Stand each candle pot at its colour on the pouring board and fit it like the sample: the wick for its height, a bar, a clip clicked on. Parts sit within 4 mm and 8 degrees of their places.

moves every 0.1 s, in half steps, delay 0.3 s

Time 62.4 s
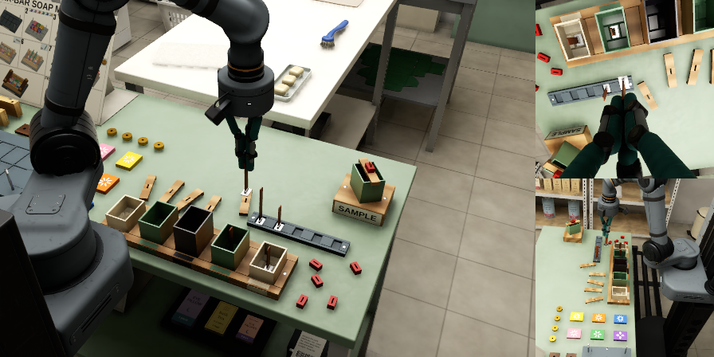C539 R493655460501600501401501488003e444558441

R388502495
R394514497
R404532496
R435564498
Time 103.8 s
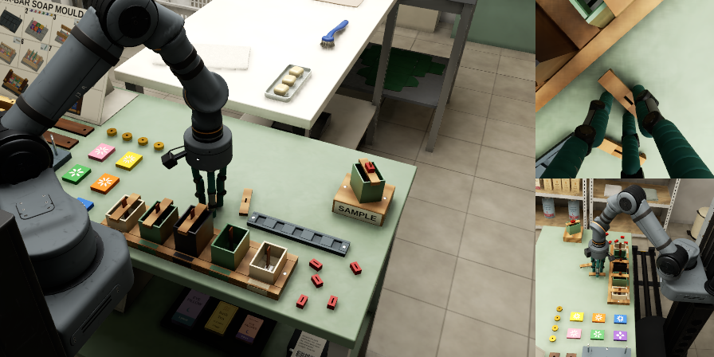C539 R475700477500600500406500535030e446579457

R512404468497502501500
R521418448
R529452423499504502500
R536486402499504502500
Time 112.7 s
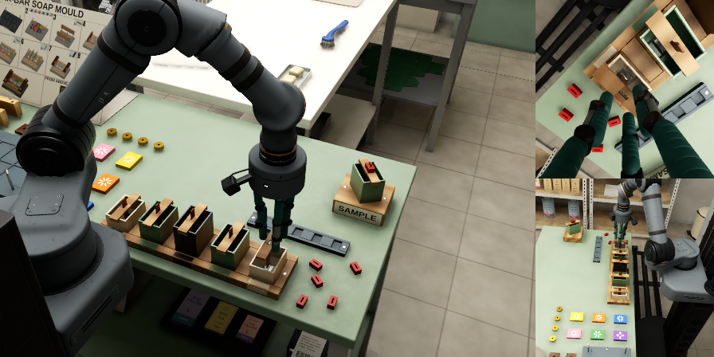C539 R509681432500600500408500540030e463570432

R501522498
R501522498
R500520500
hold
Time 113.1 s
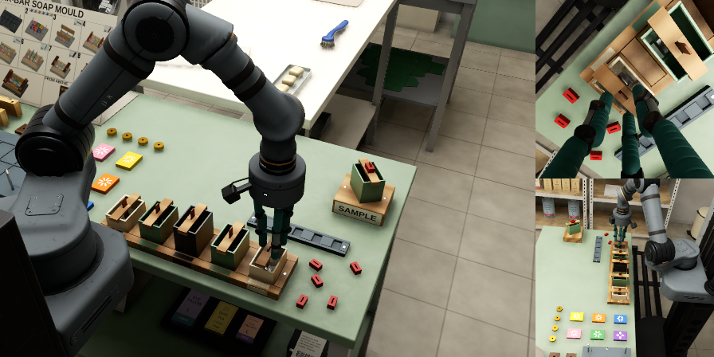C539 R509686433500600500409500540030e466573432

R500504500
hold
hold
R500502500
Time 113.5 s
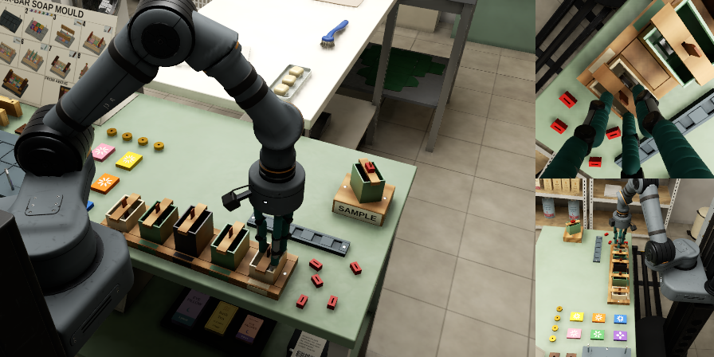C539 R509689432500600500409500540030e467574432

R500502500500500500512
hold
R500500500
hold
R500496500
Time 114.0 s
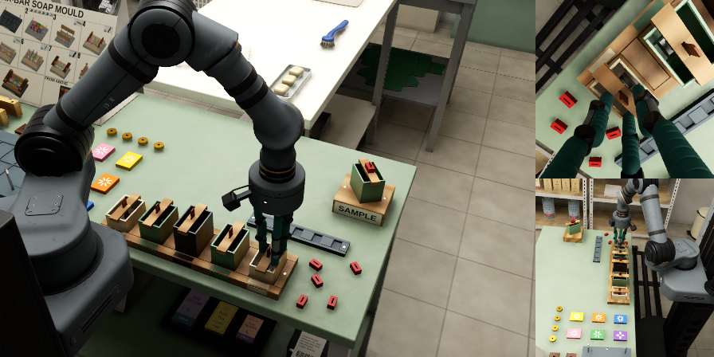C539 R509689432500600500409500540032e467574432

R500480500
R503462499500498500489
R513450494500492500500
R526452483500486500500
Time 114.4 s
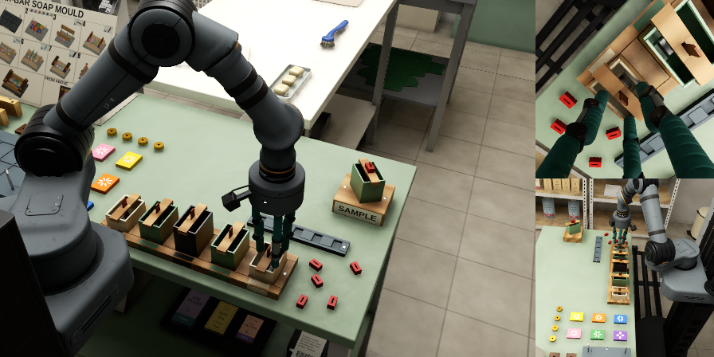C539 R509688432500600500409500541042e466573432

R544472474499478502500
R559496467499470502500
R565510462500468500500
R564516460500468500500
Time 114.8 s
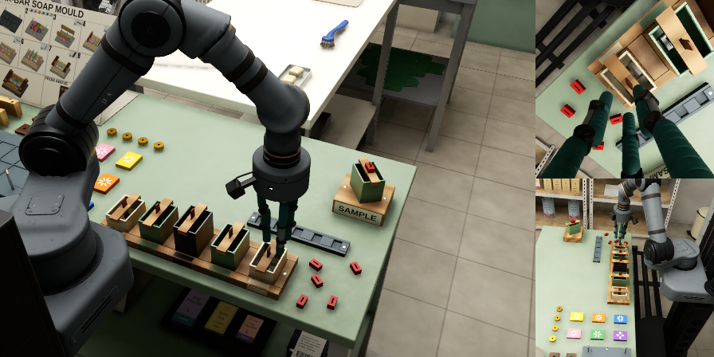C539 R513678430501600500406501533031e466570431

R563524461500466500500
R562534463501468498500e555542478
R557550468501472498500
R543562472501476498500
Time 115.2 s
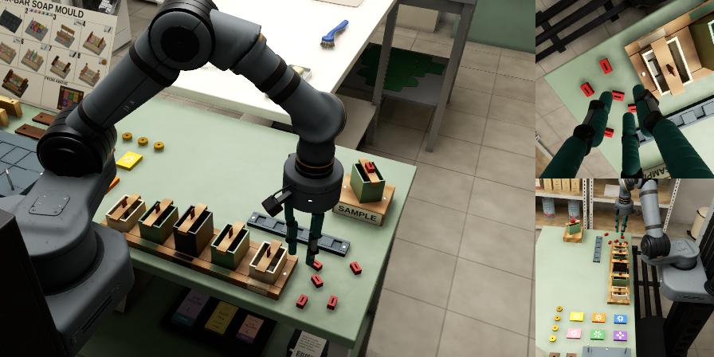C539 R525679423499600500401499512031e476574427

R526560483501486498500
R513546494499494497500
R504524499
R499506502
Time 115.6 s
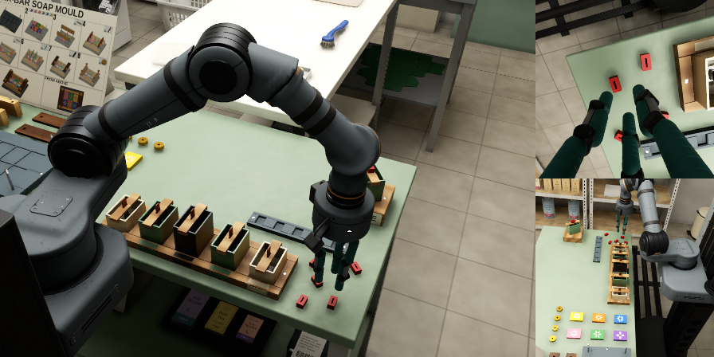C539 R537690415499600500401499490031e490584423

hold
hold
R500506500501500498500
R499514502
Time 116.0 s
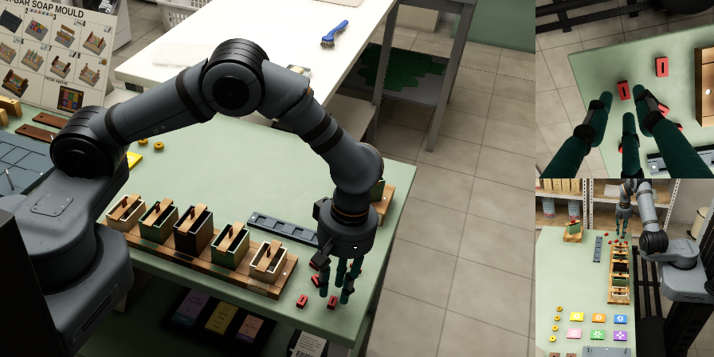C539 R539696414499600499401499487031e492588422

R500524500503500499500
R500528500
R500518500
hold
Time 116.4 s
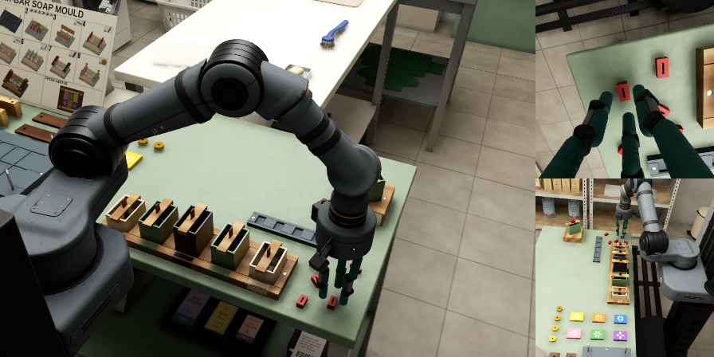C539 R539698415500600500401500487031e492588422

hold
R500500500498500499469
hold
R500500500500500500500
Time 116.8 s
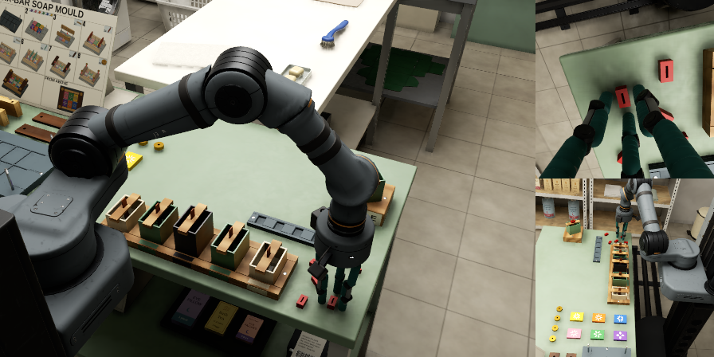C539 R539702415500600501401501487031e493590421

hold
hold
hold
hold
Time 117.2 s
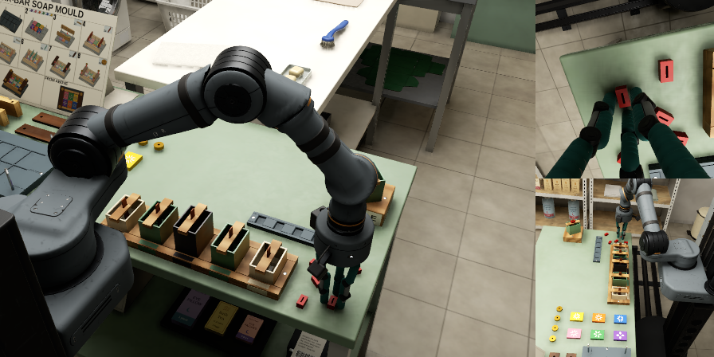C539 R539702415501600500401501487019e493590422

hold
R500496500
R500478500
R497456501
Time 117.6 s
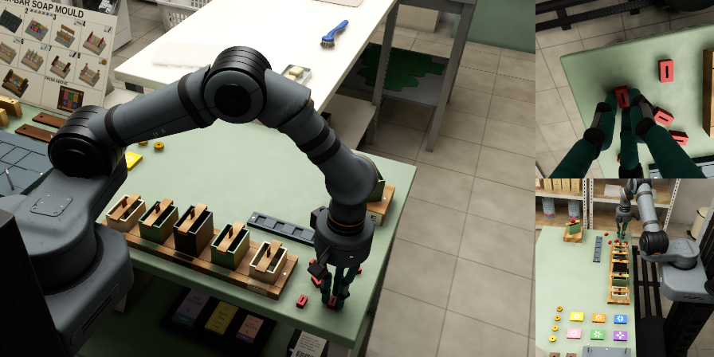C539 R539701415501600500401501487017e493590422

R492430506
R482414511
R466414521
R450424530
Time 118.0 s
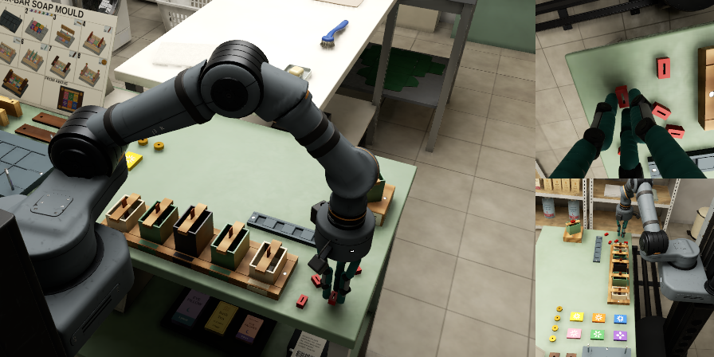C539 R539696415501600500401501487017e491587422

R433448539
R418474545499502504500
R413494549
R415506548
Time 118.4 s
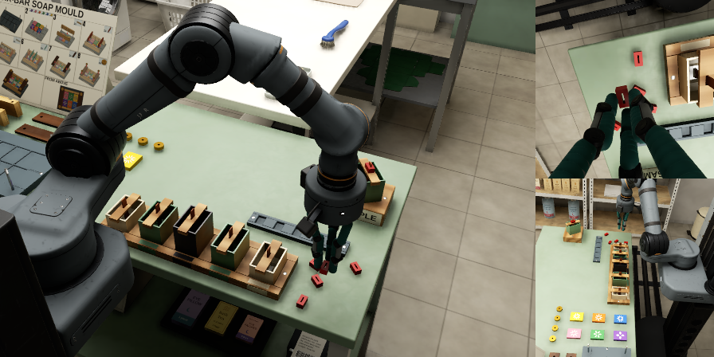C539 R532678419502600500401502487017e480575425

R433516539
R456520526501502503500
R479518512
R492514504e494508500
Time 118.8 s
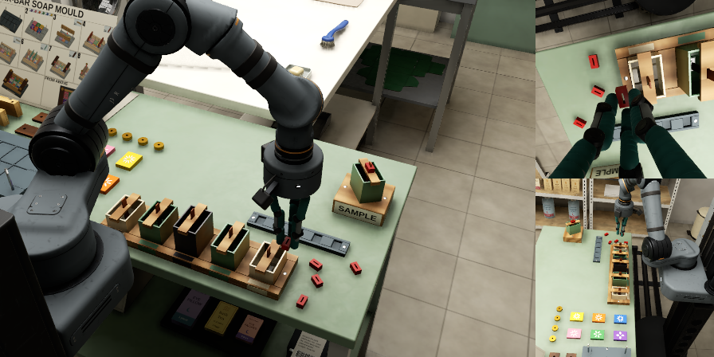C539 R514675429501600500401501488017e465568431

hold
hold
hold
hold
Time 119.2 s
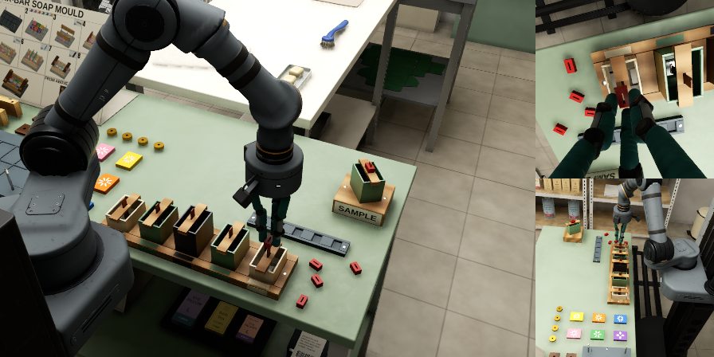C539 R508680433500600501401500489017e461569432

R502506501
R502514501501498498500
R502518501
R500522500
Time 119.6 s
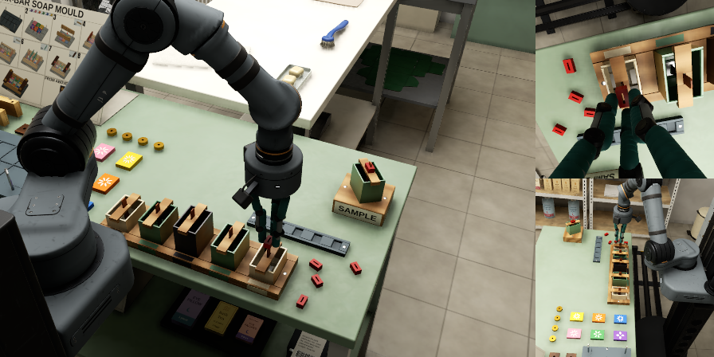C539 R508679433500600500401500489017e461569432

R500524500
R500524500
R500522500
R500520500
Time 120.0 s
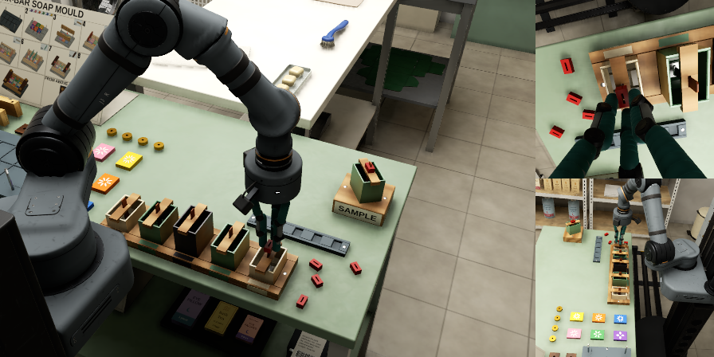C539 R508683433501600501401501488017e463570432

R500514500
hold
hold
R500508500500500500500
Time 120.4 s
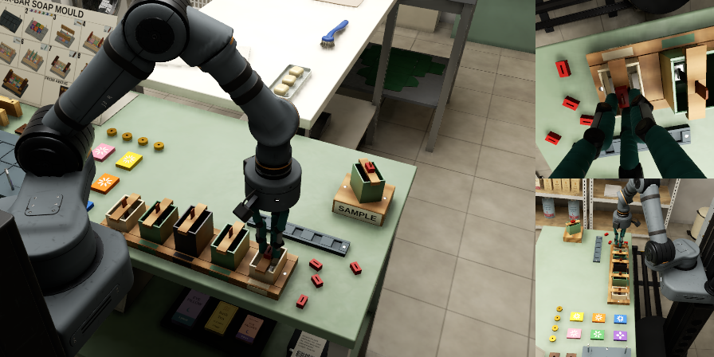C539 R508687433501600501401501488017e465572432

R500504500500500500512
hold
hold
R500500500
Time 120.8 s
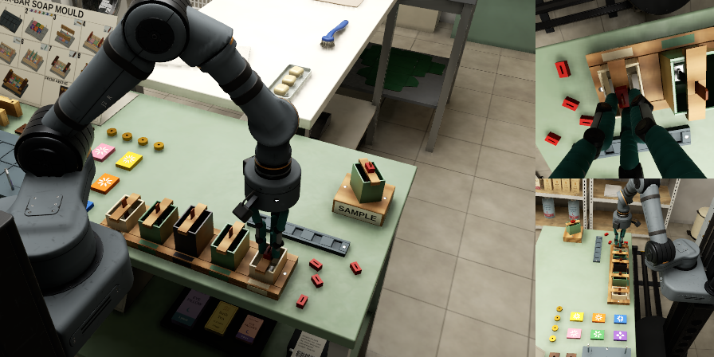C539 R508687433501600500401501488017e465572433

hold
hold
R500496500
R500480500
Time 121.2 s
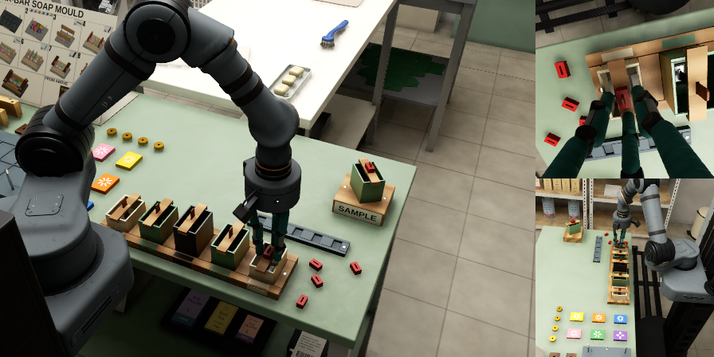C539 R508688433501600500401501488029e465572432

R501460498
R506440494500502500503
R515436486
R535464463499504502500
R555504442499506502500
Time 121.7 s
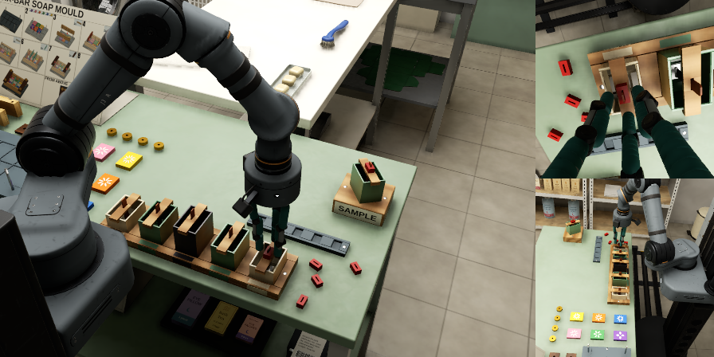C539 R508683433501600500401501488029e463570432

R560536437501508503500
R553552441
R536568459500504500500
R523576474499504497500
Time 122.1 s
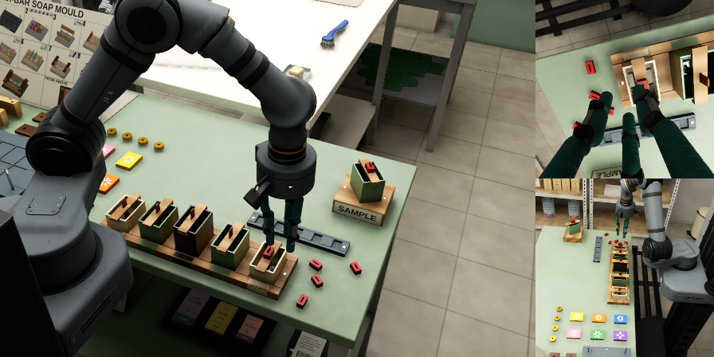C539 R517677423500600500400500492032e470570427

R513566487
R506548494e513532494
R501524498
hold
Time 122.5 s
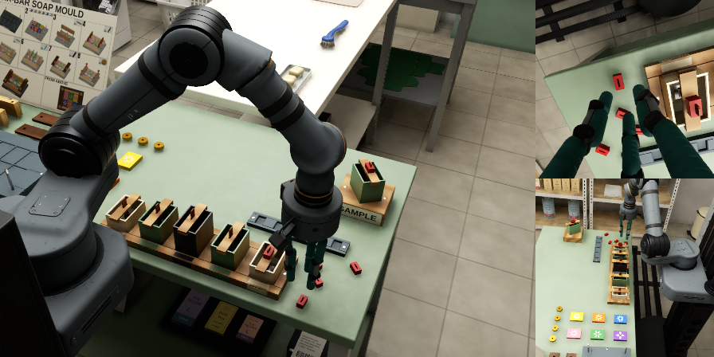C539 R524691415499600500400499495032e481580423

hold
hold
R500512500
R500524500500502500500
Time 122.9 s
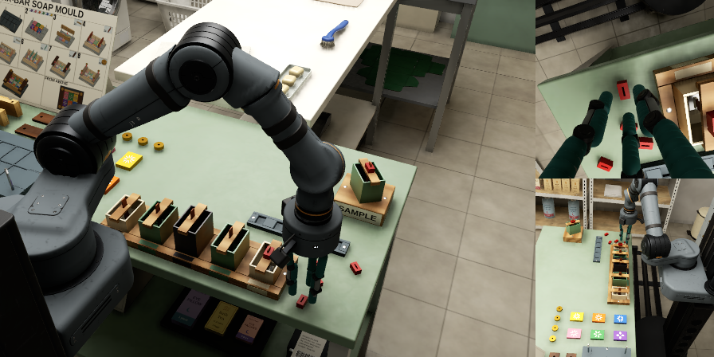C539 R524696415500600500400500495032e482582422

R502526501
R502522501
R500512500
hold
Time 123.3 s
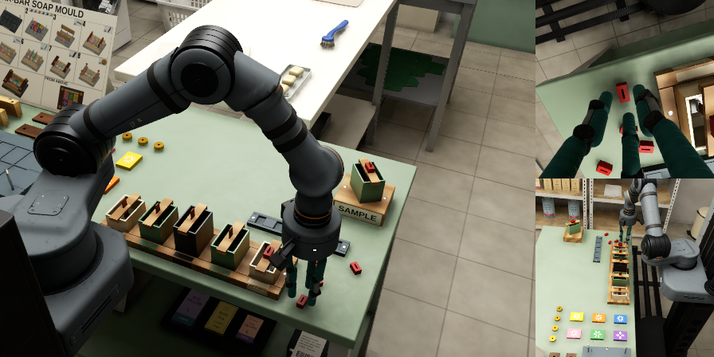C539 R524699415500600500400500496032e483583422

hold
R500500500500500500468
hold
hold
